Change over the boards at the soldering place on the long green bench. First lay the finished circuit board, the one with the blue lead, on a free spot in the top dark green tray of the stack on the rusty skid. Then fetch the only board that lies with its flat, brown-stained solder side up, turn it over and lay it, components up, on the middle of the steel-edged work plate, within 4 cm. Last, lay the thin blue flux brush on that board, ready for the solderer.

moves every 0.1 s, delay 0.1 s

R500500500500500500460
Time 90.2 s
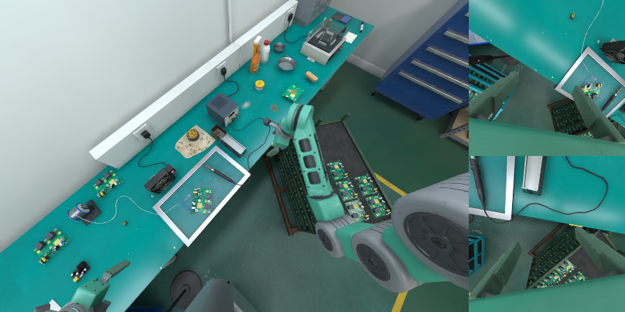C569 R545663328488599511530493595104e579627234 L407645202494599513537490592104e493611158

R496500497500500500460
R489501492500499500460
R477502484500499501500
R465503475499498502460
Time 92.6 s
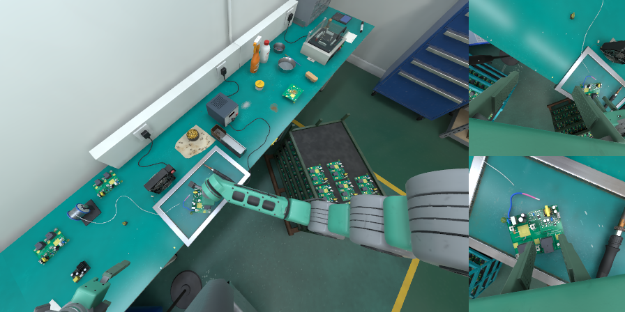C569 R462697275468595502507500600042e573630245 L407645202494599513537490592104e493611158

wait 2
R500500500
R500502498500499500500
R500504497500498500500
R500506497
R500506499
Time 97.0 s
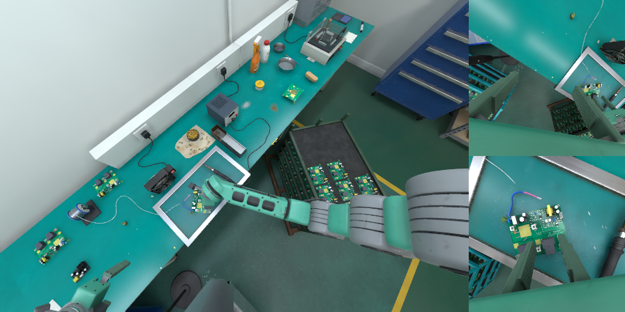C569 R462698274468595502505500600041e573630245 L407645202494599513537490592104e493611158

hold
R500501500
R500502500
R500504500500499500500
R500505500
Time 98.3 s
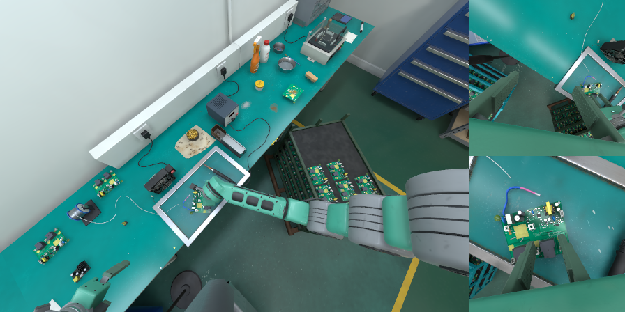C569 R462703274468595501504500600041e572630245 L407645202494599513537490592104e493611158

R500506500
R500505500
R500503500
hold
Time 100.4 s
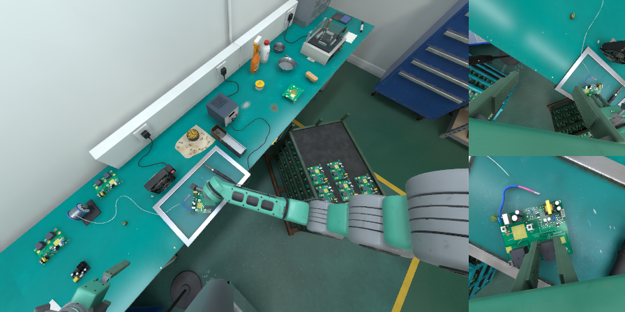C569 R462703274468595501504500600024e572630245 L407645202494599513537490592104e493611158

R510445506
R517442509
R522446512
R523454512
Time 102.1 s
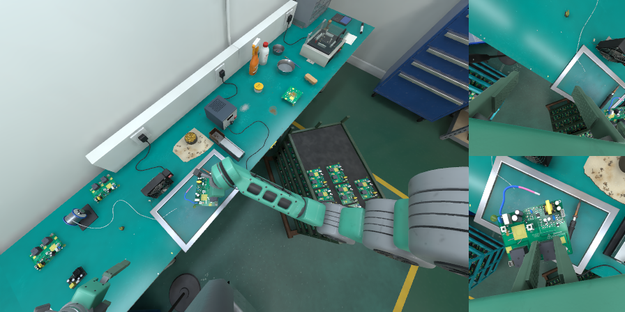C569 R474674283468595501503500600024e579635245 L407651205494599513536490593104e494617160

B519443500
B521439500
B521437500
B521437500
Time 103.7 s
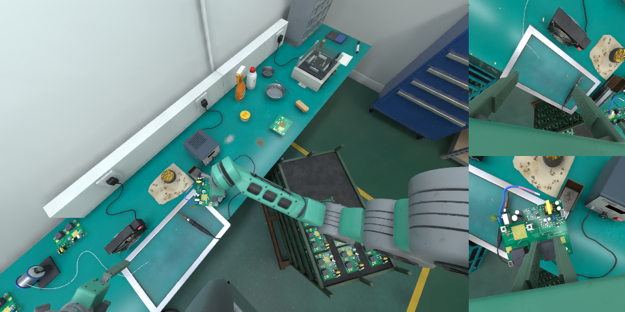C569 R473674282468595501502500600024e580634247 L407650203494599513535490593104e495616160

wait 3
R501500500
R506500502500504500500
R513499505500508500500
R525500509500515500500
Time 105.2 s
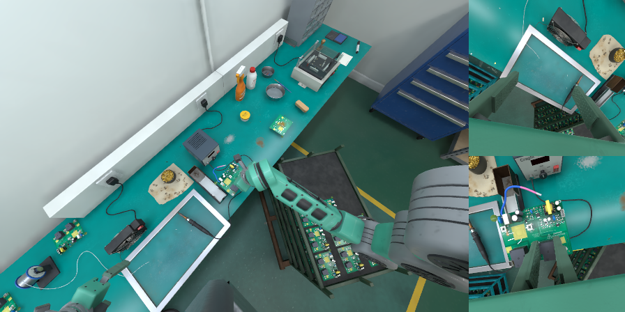C569 R504674292474595520562500579024e602628232 L407650203494599513535490593104e495616161

R551500517500530499500
R551501516500530500500
R552502515500531500500
R552505514501531500500
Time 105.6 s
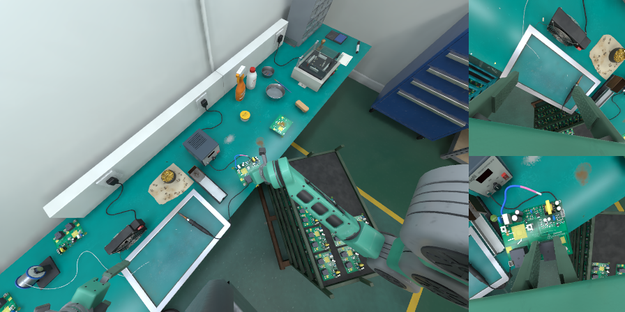C569 R526674300486595529590501543024e608623222 L407650203494599513535490593104e495616161

R552508512500530499500
R553513510500530499500
R553517507500530499500
R553522504501531499500
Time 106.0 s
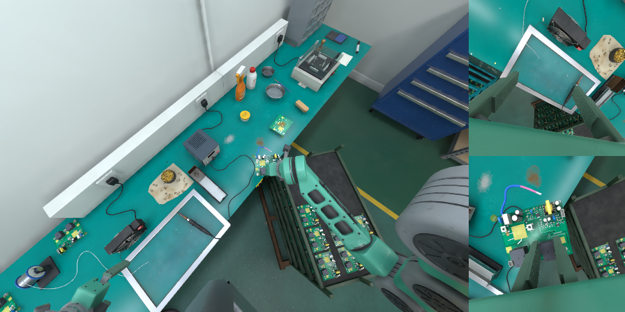C569 R547677305499595532600501502024e605618210 L407650203494599513535490593104e495616161

R554526502500531499500
R553531501500530500500
R553535499500530500500
R554540496501530499500
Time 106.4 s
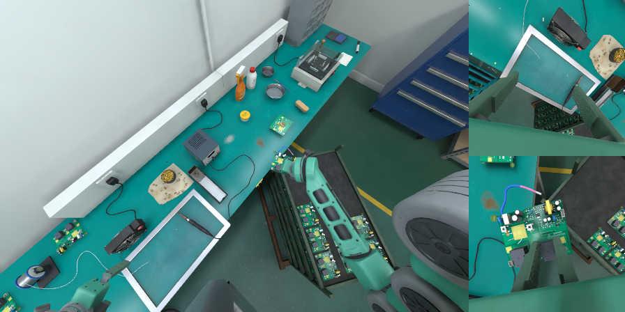C569 R568687306512595529592500461024e594616200 L407650203494599513535490593104e495616161

R554544493500530499500
R554547492500530499500
R553549491500530499500
R551551491500529499500
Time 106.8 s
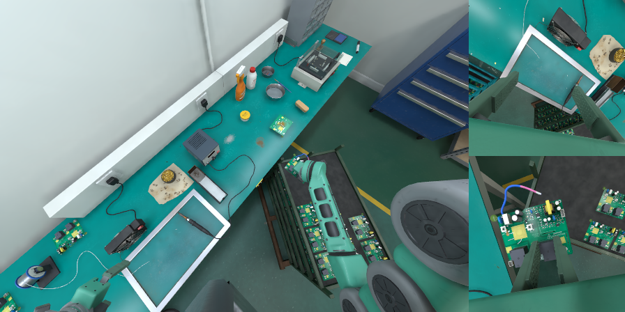C569 R589703303523595522569500427024e577618198 L407650203494599513535490593104e495616161

R548553491500527499500
R541555493500523499500
R533556495500519499500
R525556495500514500500
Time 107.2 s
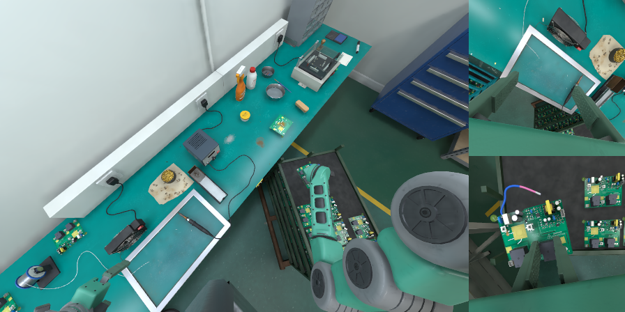C569 R607724300530595512538500407024e564625210 L407650203494599513535490593104e495616161

R518554497501510500500
R511553498500506500500
R506551500500503500500
R503541501
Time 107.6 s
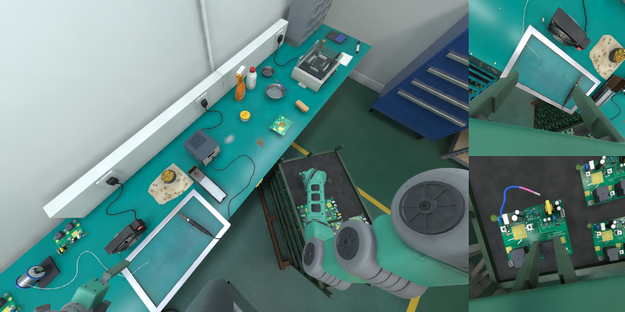C569 R615746298531595507522500403024e564631223 L407650203494599513535490593104e495616161

R501528501
R500514500
R499505500
hold
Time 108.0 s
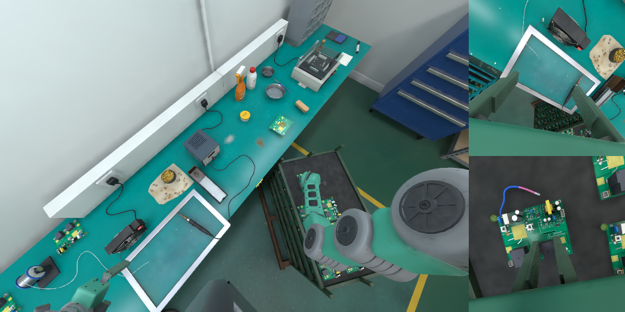C569 R616758298531595507522500402024e568634231 L407650203494599513535490593104e495616161

hold
R500500500
R500501500
R500503500
R500505500
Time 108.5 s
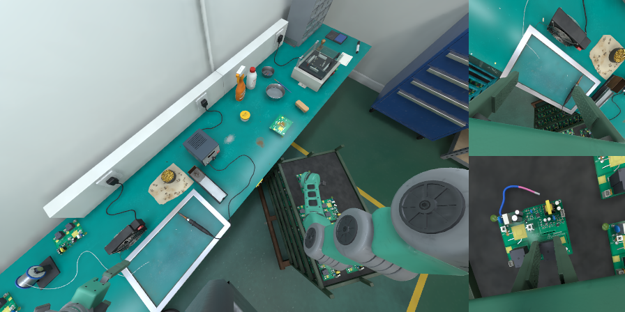C569 R616759298531595507522500402024e568634231 L407650203494599513535490593104e495616161

R500506500
R500506500
R501506501
R501506501
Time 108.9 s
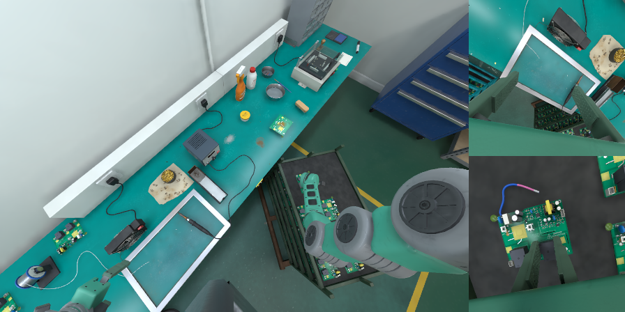C569 R616761298531595507522500402024e569634233 L407650203494599513535490593104e495616161

R499500499500500500500
hold
hold
hold
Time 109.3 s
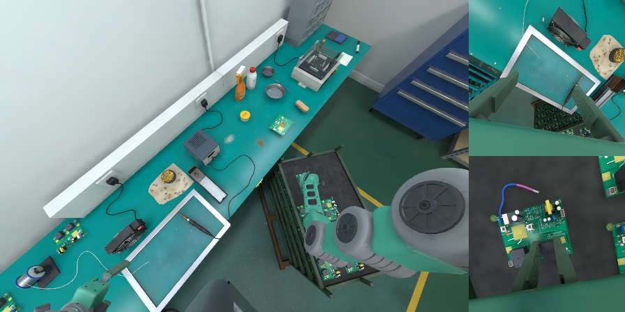C569 R616761298531595507522500402024e569634233 L407650203494599513535490593104e495617161

hold
hold
R500500500500500500515
hold
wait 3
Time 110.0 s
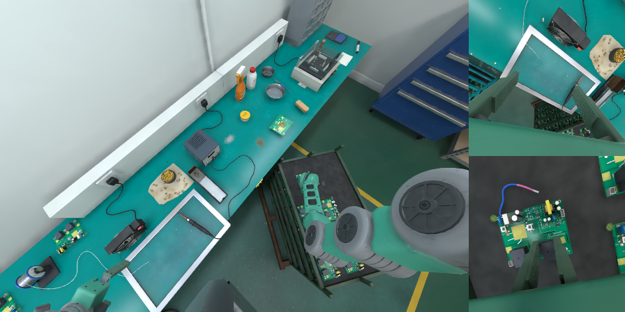C569 R616761298531595507522500402026e569634233 L407650203494599513535490593104e495616161

hold
hold
R500500500
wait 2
R500491500
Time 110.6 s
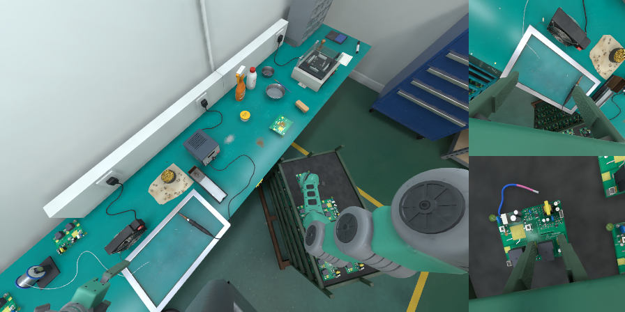C569 R616761298531595507522500402039e569634233 L407650203494599513535490593104e495616161

R500480500500500500540
R498464504500498500540
R496453508500496500540
R493442517500493499540
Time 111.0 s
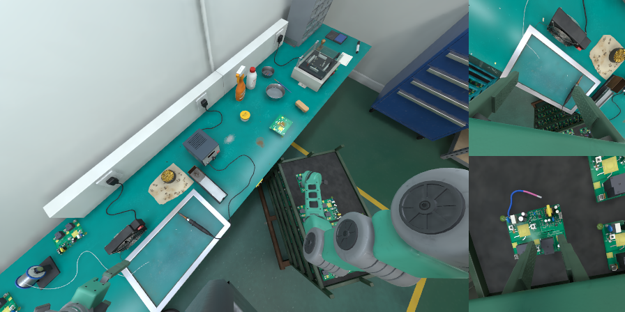C569 R615751299531595508523500403039e567633228 L407650203494599513535490593104e495616161

R490438523500490499540
R488436527501488499540
R487436529501487499540
R486436530500487499540
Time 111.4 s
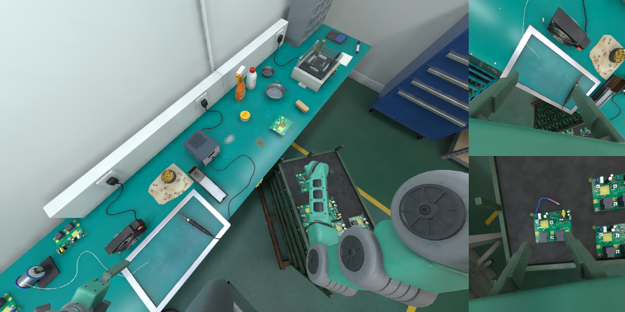C569 R611727307531594513536501407068e566629218 L407650203494599513535490593104e495616161

R484437533500486499500
R482441538500486500500
R479447543501486500500
R475456550501487499500
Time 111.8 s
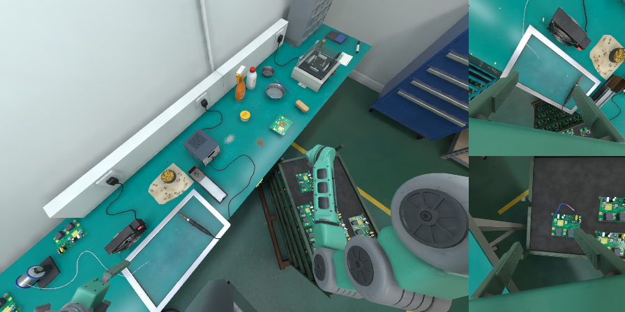C569 R605703321529594518553500415103e569628216 L407650203494599513535490593104e495616161

R471465555501487499500
R468477560500488499500
R468487562500489500500
R466496563500490500500
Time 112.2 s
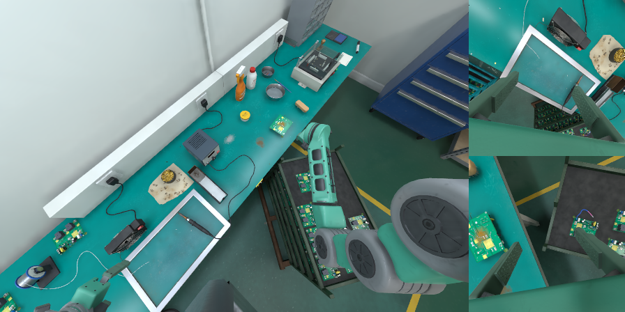C569 R593691342527593524566500425103e575632230 L407650203494599513535490593104e495616161

R466501564501490500500
R466504564501490500500
R467506563501491500500
R471509557501492500500
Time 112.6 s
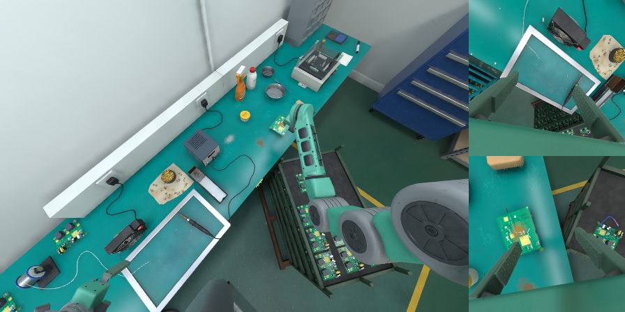C569 R582691364524593527575500434103e575634253 L407650203494599513535490593104e495616161

R477514550501493500500
R487519533
R497519517
R502514505
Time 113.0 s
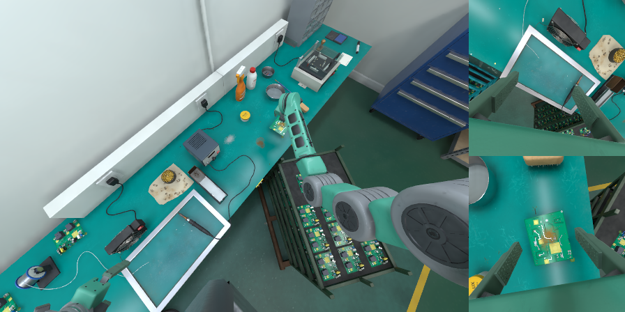C569 R572696385522593530581500441103e572631272 L407650203493599513535490593104e495617160

hold
hold
hold
hold
R500507500
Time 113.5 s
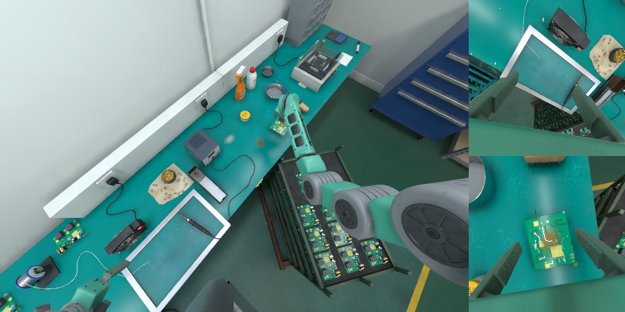C569 R573699385522593530580500441103e572631273 L407650203494599513535490593104e495617161

R500513500500501500500
R500517499
R500514499
R500509500
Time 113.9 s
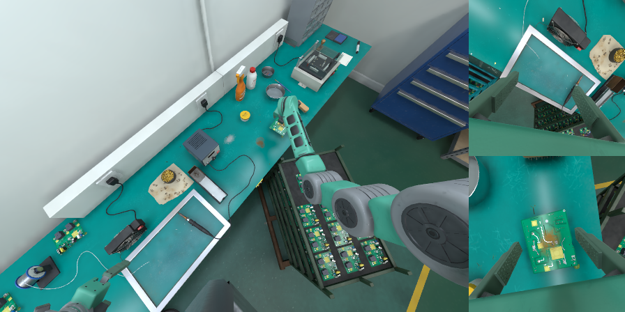C569 R573703385522593530580500440103e572631274 L407650203494599513535490593104e495616161

hold
hold
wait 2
R500501500
R500502501
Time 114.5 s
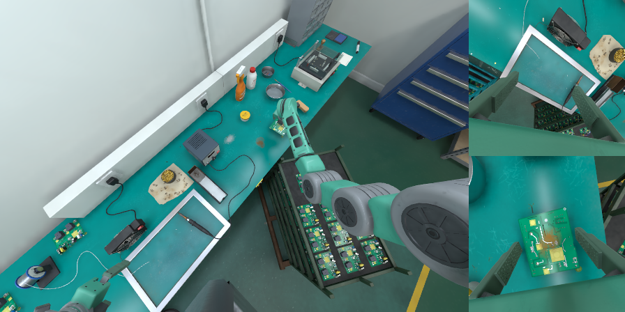C569 R573705385522593530580500440103e572631274 L407650203494599513535490593104e495616161

R501504502
R501505502
R502506502
R501506501
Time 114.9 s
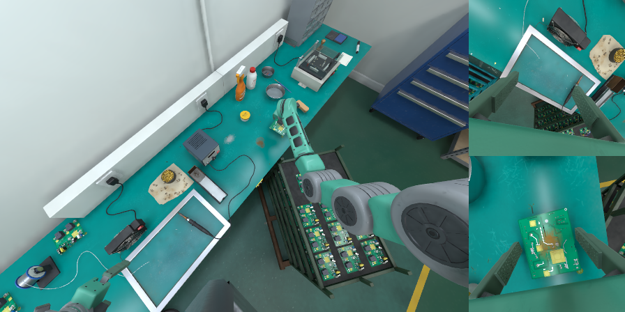C569 R573706386522593530580500440103e572630275 L407650203494599513535490593104e495616161

R501506502
R501505502
R502505502
R502505502
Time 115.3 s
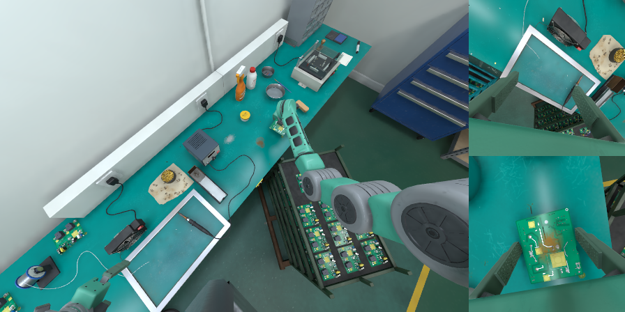C569 R573709387522593530580500440103e572630276 L407650203494599513535490593104e495616161

R501505501
R500503501
hold
hold
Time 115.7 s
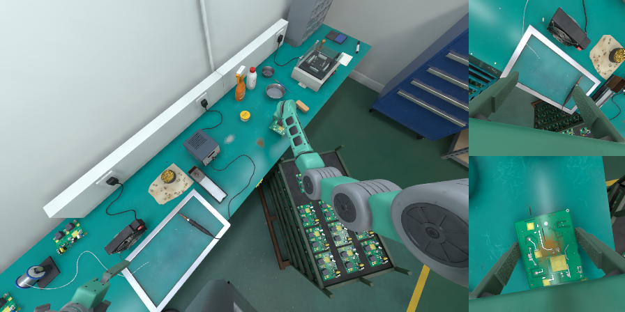C569 R574711387522593530580500440103e572630277 L407650203494599513535490593104e495616161

R500500500500500500460
R500500500500500500460
R500500500500500500460
hold
R500500500500500500460
R500500500500500500490
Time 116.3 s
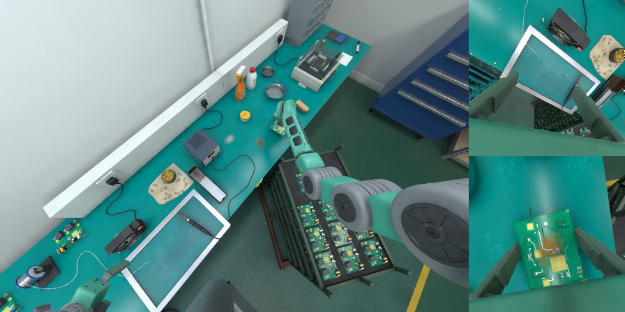C569 R574711387522593530580500440100e572630277 L407650203494599513535490593104e495616161

R500500500500500500490
R500500500500500500490
hold
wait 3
R500491500 L501498502500500500460
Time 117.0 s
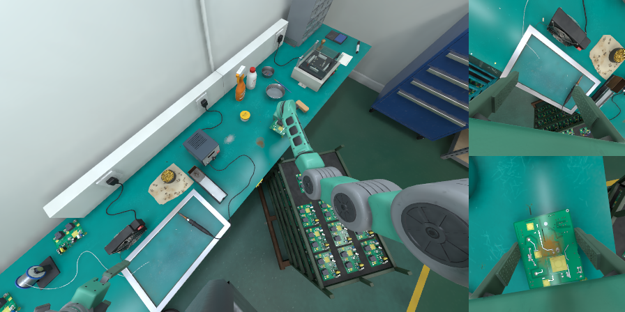C569 R574711387522593530580500440099e572630277 L407650203494599513535490593104e495616161

R500480500500500499500 L502496504501500500460
R500463500498498495500 L504493507501501501460
R499452497494496491500 L505491509502501501500
R498448495490493484500 L506487512502501501460
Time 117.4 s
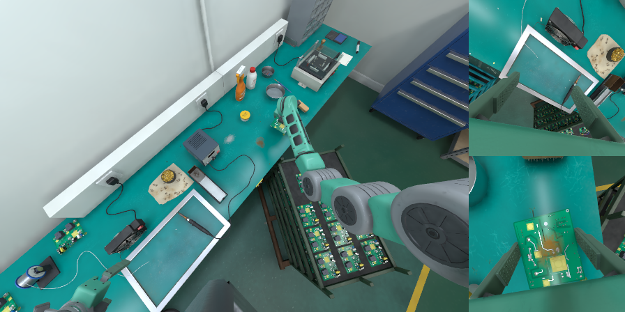C569 R574701387526592529581496441099e572630276 L409648204493599514536489593096e495616161

R497451494487491479500 L508484515503501501460
R495456492486490475500 L509482518504501501467
R493456491486489475500 L511480520504501501500
R489455489487489474500 L512477521504501501500
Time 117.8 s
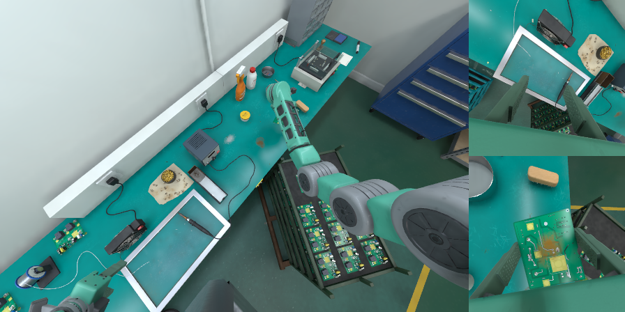C569 R573683384548586519582464455099e568627280 L412642210492598519537486592063e496616160

R486455488488489473500 L513475522505502501500
R483455487490489472500 L513476522505502501500
R480455486491489472500 L512476522505502501500
R477455484492490472500e482497497 L512475522504501502500
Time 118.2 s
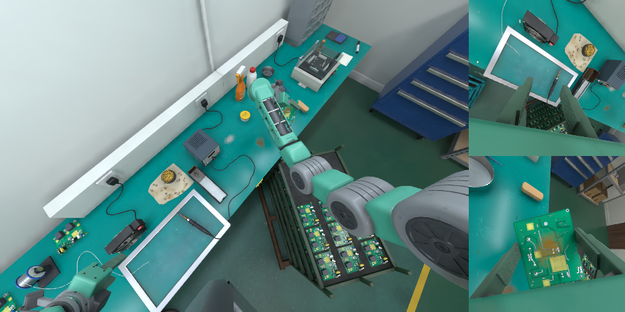C569 R567665379573566517568432474099e561624283 L417632219490596525540481590050e496615161

R473454483492490472500e482498495 L512475522504501502500
R469453482493490471500e483499493 L513475523505502501500
R467454481495490470500 L512475522505502501500
R464455480496490470500 L512475522505502501500
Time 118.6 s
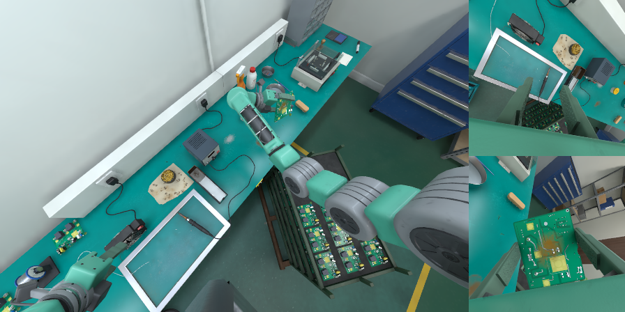C569 R556647372590537523540409489099e554623280 L421622228489595531542477588050e494613162

R463456479497490470500 L513475522504502502500
R460456478499490471500 L513475522504502501500
R457457476500490471500 L513475522505501501500
R454457475501490471500 L512474522505501501500
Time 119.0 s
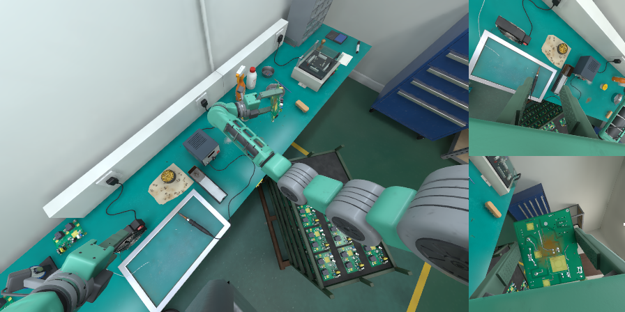C569 R541630364593501536503400495099e550623275 L427612237488592536544473585050e492611164

R454458475502490471500 L512475521504502501500
R452459473503490470500 L512474522504502501500
R451461471505490471500 L512475521505502502500
R449463470506490471500 L513475522505502502500
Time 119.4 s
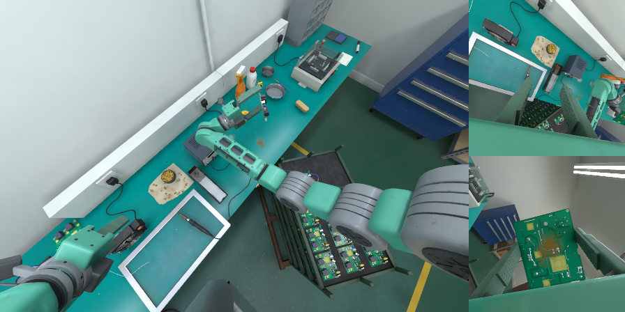C569 R523613353581465548466407490099e548624269 L431602245487590541547469583050e489609168

R448464469507490471500 L513475522504502501500
R448466468508490472500 L513474522504502501500
R447467467510490472500 L512474522505502501500
R447469466511490473500 L513475522505502501500
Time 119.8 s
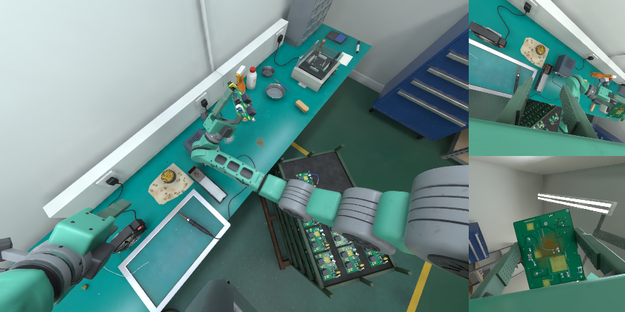C569 R502600341554434552436427475099e549626263 L436592254486587547550465580050e486606173

R446471464512490473500 L513475522504502501500
R448473463512490473500 L513475522504502501500
R449476462513490474500 L513475522505503501500
R450478461515490474500 L514475522505503501500
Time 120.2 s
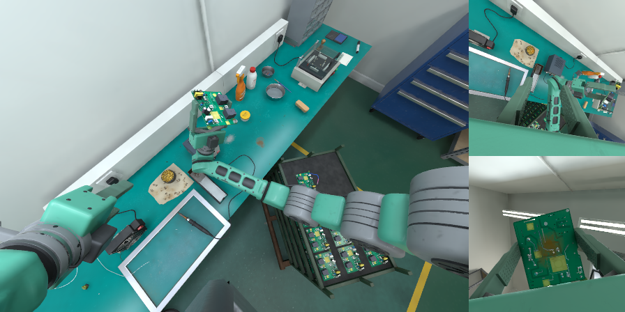C569 R481589326519413545419460456099e553627259 L441582262486584552552461576050e484603179

R451481461516490475500 L513476523505503501500
R453484460517490475500 L514476523505503500500
R455486459517490476500 L514479522505503500500
R457489458518491477500 L513482521505504500500
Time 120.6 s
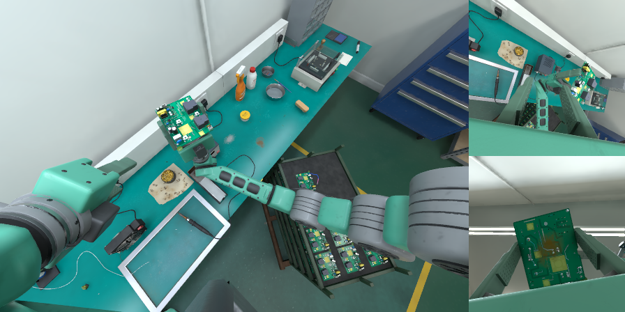C569 R465582312488405528419494442099e558628256 L446574270488581557555458572050e482599186

R461491459519491478500 L512487519505504500500e499495511
R466494462519491480500e506499499 L510491517505504500500
R471495466517492483500 L509494514505503500500
R478499474513494486500 L507499511504503500500
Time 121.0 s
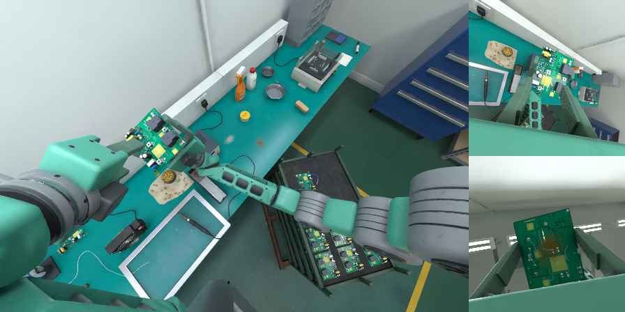C569 R449580295458409500430532437099e561628255 L451569278491577563559453566050e482598191

R485496483508495491500 L505498508
R493499493504497495500 L502501504501501500500
R497499498
hold
